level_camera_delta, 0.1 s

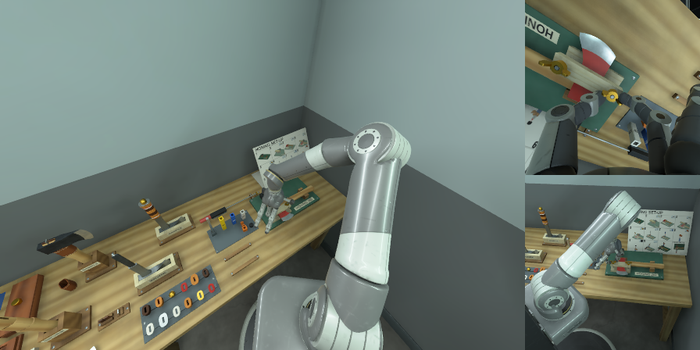R 56 817 502, 0 100 0, -48 0 -88, 22, tips 0 -24 176, 30 125 157, 0 21 179, -30 125 157. Base. Camera 916, 0 73 68, 100 0 0

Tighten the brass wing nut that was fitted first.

R500500500500516500501t500500500i500501500m500500500r500501500 B500500500
